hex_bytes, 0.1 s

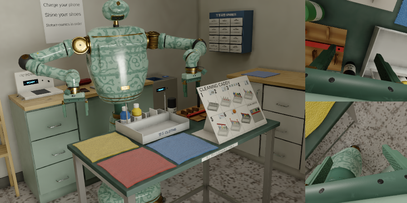R -455 496 1548, 2 99 -16, -100 1 -9, 110. L 205 425 1621, 0 100 -1, -80 -1 -60, 85. Base. Camera 610, -1 27 96, 100 5 0

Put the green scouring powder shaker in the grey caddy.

80080080080080080000083E71880C80080080039A800800800
